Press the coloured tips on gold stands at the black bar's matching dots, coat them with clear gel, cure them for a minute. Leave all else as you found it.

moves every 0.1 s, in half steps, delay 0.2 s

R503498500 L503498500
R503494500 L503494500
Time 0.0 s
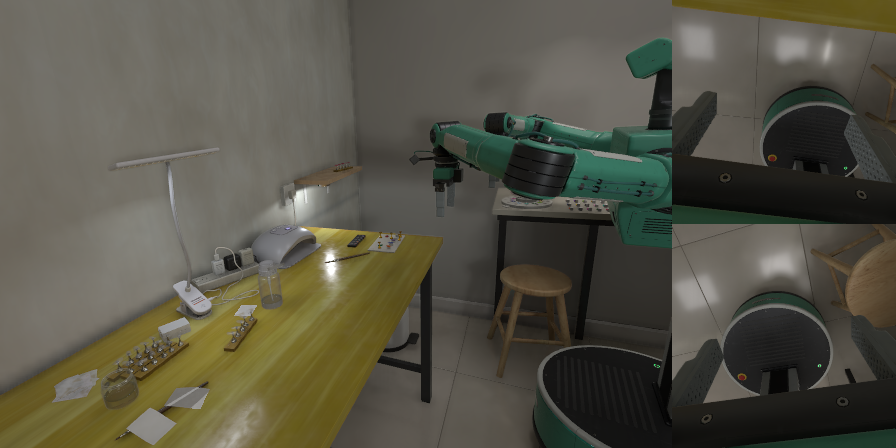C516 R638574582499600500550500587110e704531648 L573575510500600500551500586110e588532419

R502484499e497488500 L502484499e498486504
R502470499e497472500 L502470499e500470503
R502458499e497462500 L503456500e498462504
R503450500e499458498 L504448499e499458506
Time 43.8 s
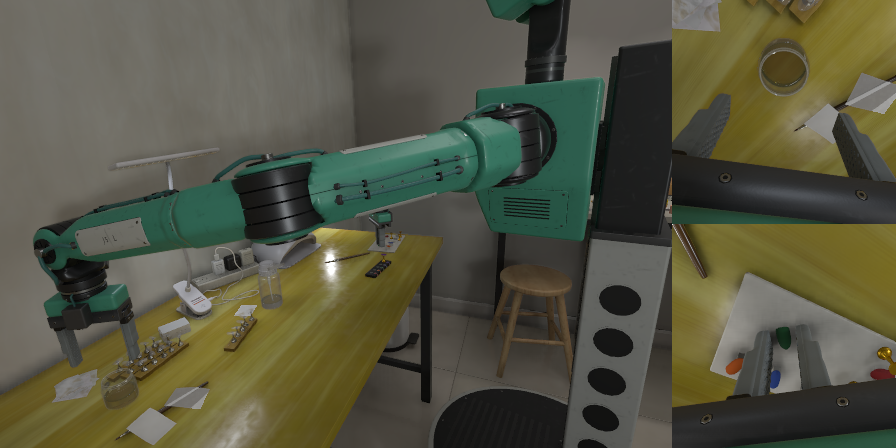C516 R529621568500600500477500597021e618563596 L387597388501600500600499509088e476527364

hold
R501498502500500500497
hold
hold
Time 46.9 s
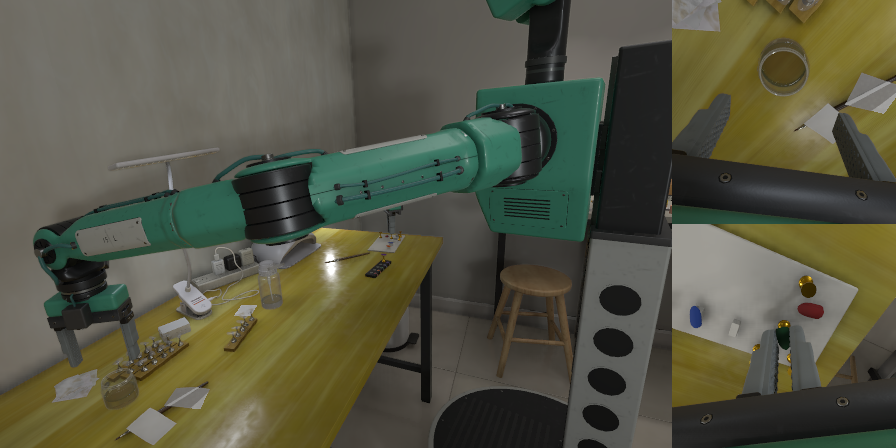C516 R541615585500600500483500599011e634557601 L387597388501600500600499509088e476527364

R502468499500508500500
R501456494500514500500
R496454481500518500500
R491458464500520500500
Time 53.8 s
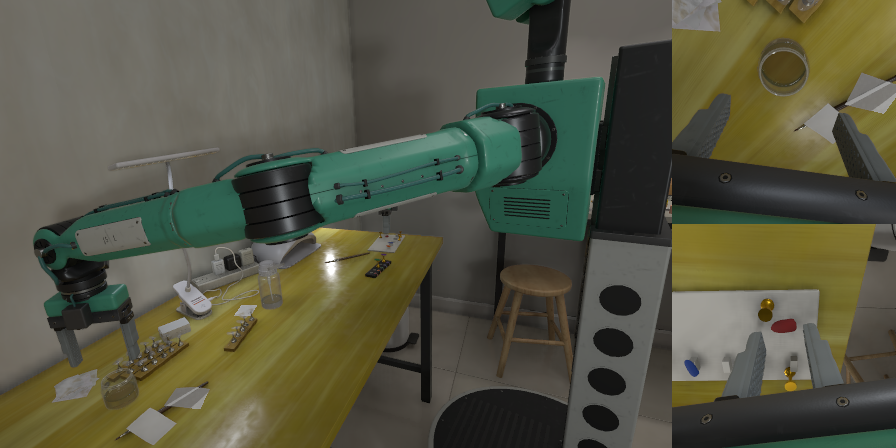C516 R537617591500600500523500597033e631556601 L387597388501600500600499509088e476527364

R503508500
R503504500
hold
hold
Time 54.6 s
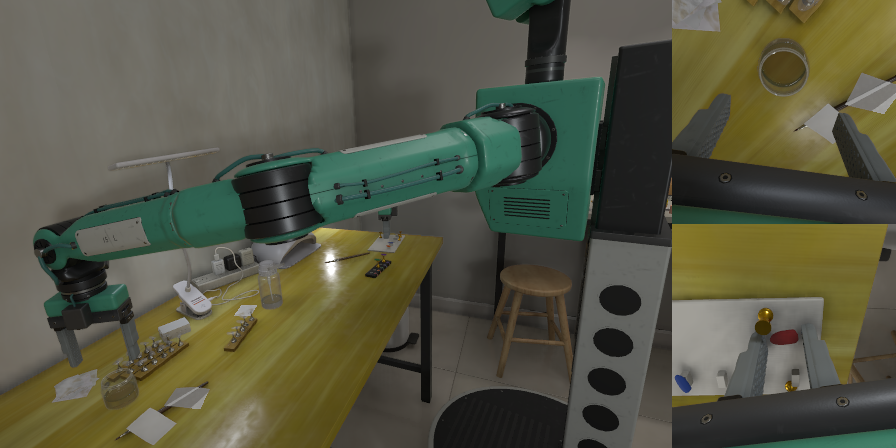C516 R537621591500600500523500597023e630557601 L387597388501600500600499509088e476527364

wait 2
R503488500500498500500
R503476500500496500500
R509466498500490500500
R519462496500484500500
R538468491500480500500
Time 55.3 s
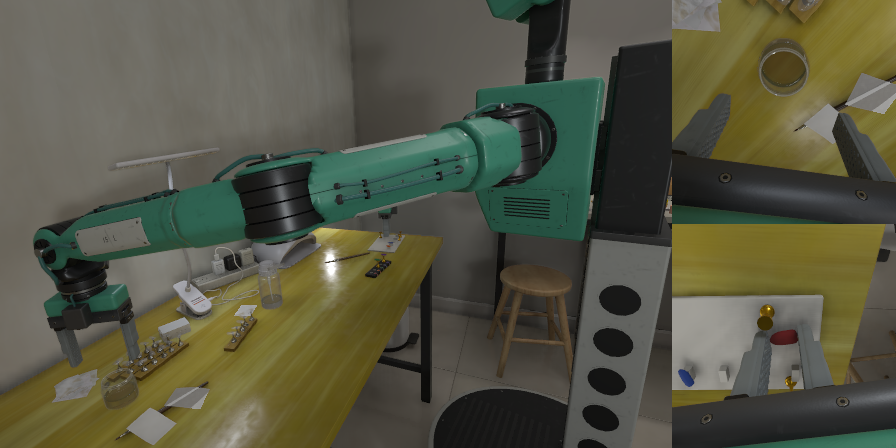C516 R537617591500600500520500598023e631555602 L387597388501600500600499509088e476527364

R553480488498478501500
R555494486498480501500
R544502489500486500500
R525504494499492498500
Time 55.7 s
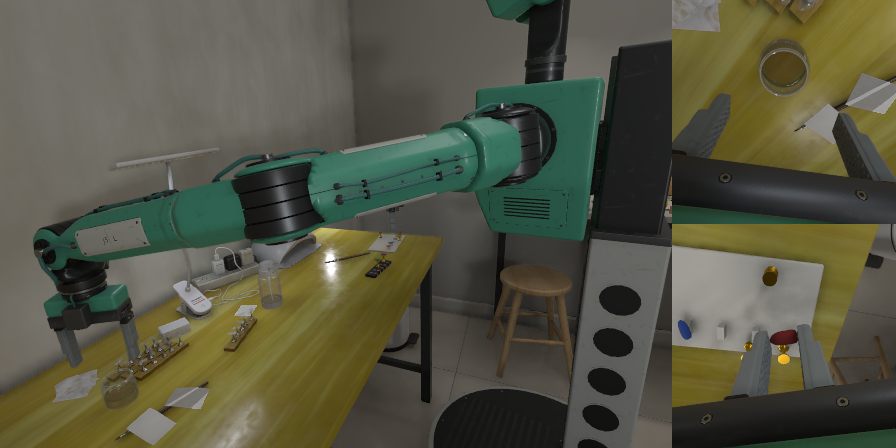C516 R546612589499600500505500600023e640552603 L387597388501600500600499509088e476527364

hold
hold
hold
R503502500
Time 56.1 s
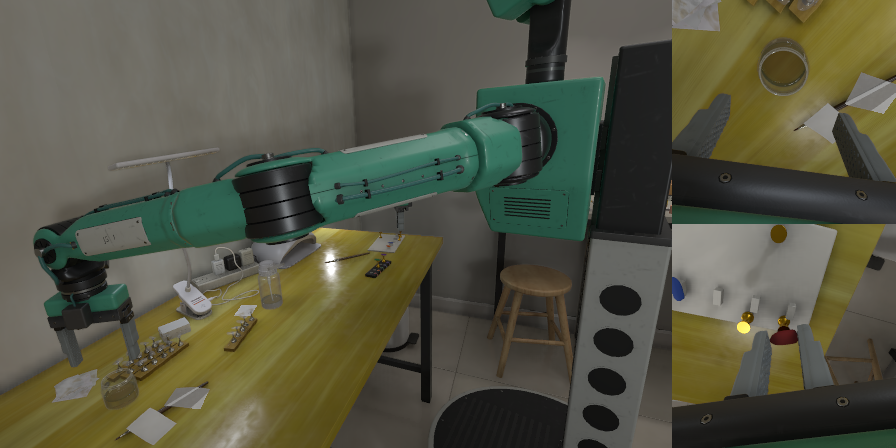C516 R550612587500600499500501600023e643552603 L387597388501600500600499509088e476527364

R503506500
R503510500
R502510499
R502508499501500502500
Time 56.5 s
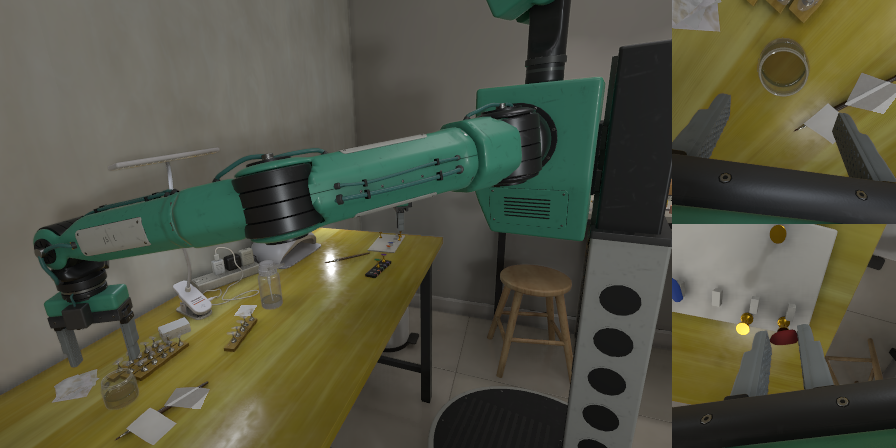C516 R550613587500600499500501600023e643552603 L387597388501600500600499509088e476527364

R500504500
hold
hold
R503494500500498500500
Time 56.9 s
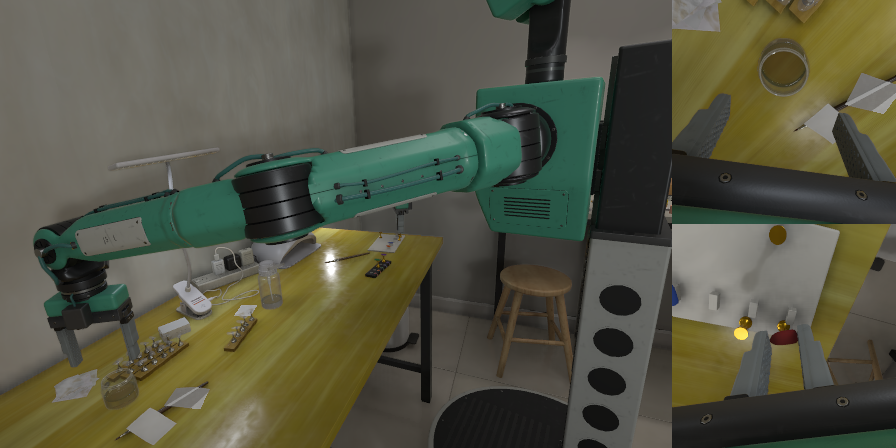C516 R550615587499600500500500600023e643553603 L387597388501600500600499509088e476527364

R503482500500496500500
R502466499500490500500e495482506
R500456493500482500500
R492454479500478500500
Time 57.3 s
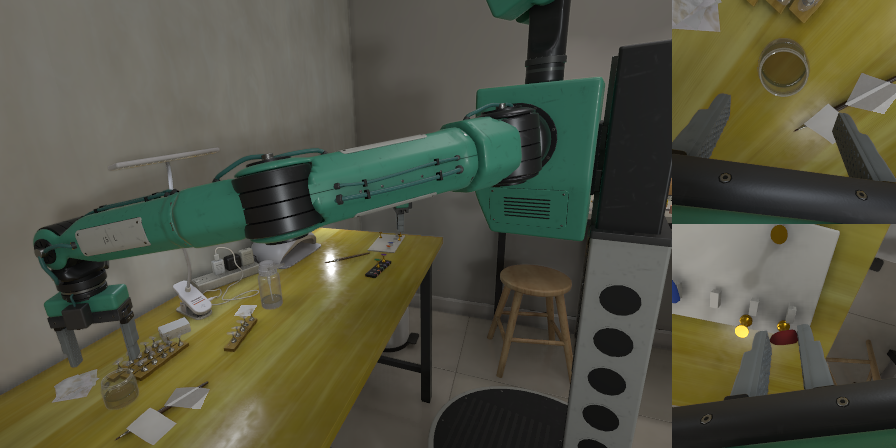C516 R550613587500600500498500600023e643552603 L387597388501600500600499509088e476527364

R482458459500474500500
R472470436500472500500
R465482416500472500500
R460492410500474500500
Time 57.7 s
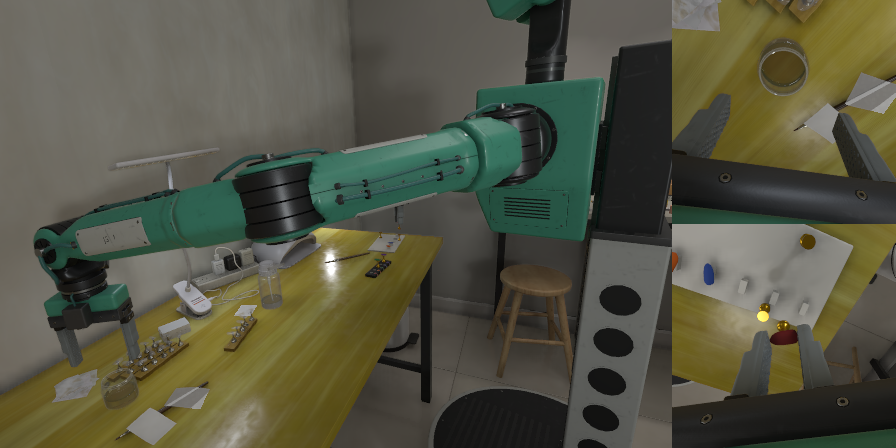C516 R547603581500600500479500598023e636549604 L387597388501600500600499509088e476527364

R458498404498474501500
R458500404498474501500e417516480
R458500404500472500500e415512476
R459498406500472500500e413514470
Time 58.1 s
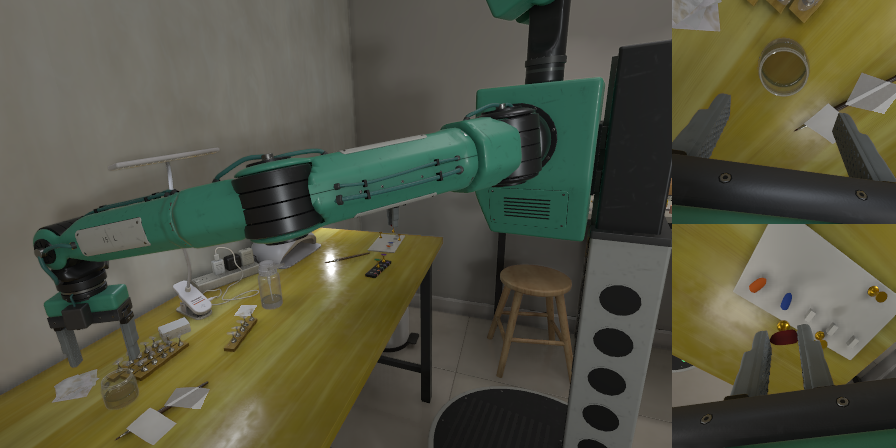C516 R538602560500600500460500592023e620553601 L387597388501600500600499509088e476527364

R459498406498474501500e415514466
R460500403498474501500
R459500406500474500500
R459500406500472500500
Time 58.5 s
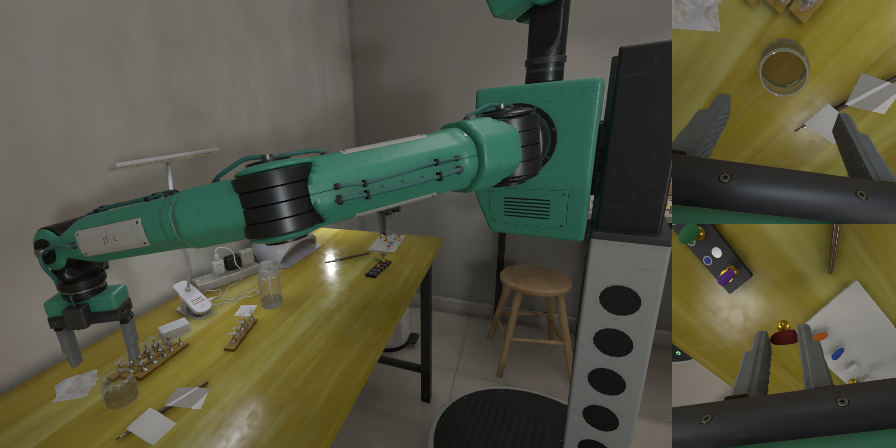C516 R529602541500600500444500583023e606555596 L387597388501600500600499509088e476527364

R460500407498474501500
R465508416498474501500
R470516430498476501500
R480526450498478501500
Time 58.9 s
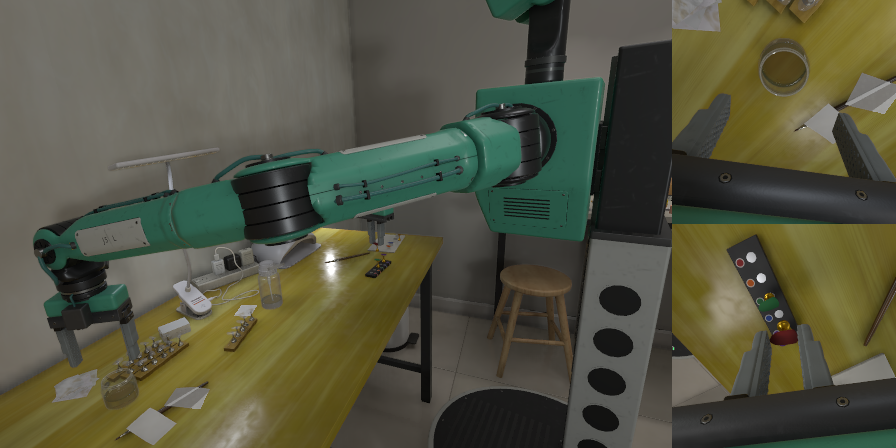C516 R520602520500600500428500569023e587558585 L387597388501600500600499509088e477526364

R491532472501482502500
R497530490501486502500
R500522497500490500500
R503512500
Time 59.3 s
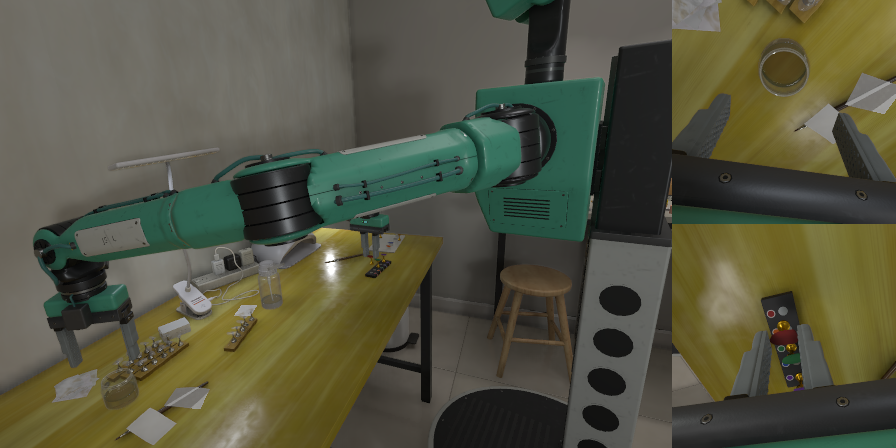C516 R515608509500600500417500556023e579560577 L387597388501600500600499509088e477526364

hold
R503498500
hold
hold
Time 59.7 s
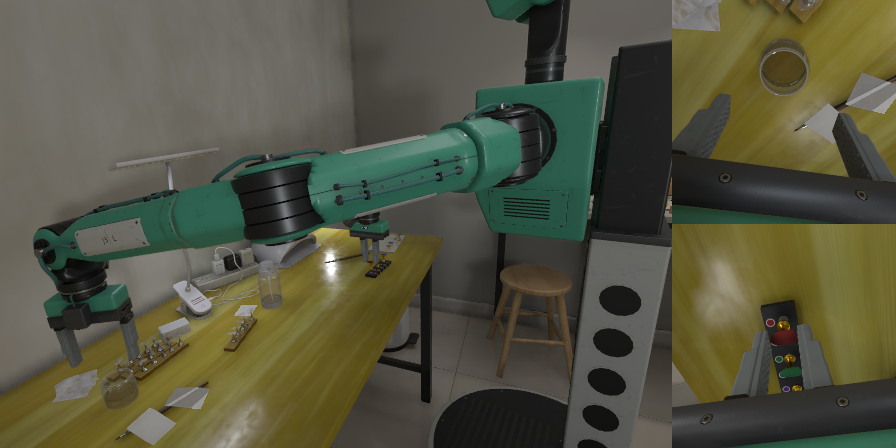C516 R515611508500600500415500552023e579561576 L387597388501600500600499509088e477526364

R502500499
R502504499
R502506499
R503506500
R503504500
R503502500
